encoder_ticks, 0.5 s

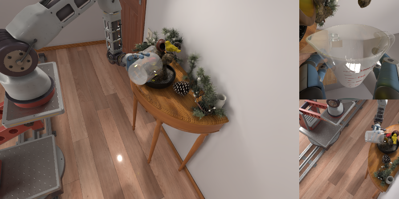R joints -22 60 118 94 -105 -8, 767 -64 148, 30 -92 26, 1 27 96, 114, tips 19 -66 147, 18 64 147, -18 62 148, -18 -60 148. Torso joints 409. Camera 466 -637 644, 36 57 -74, 90 -42 11
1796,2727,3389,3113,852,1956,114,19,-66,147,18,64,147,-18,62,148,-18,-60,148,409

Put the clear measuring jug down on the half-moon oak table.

1798,2714,3401,3148,915,2134,99,18,-48,151,17,33,149,-19,37,150,-18,-39,150,409
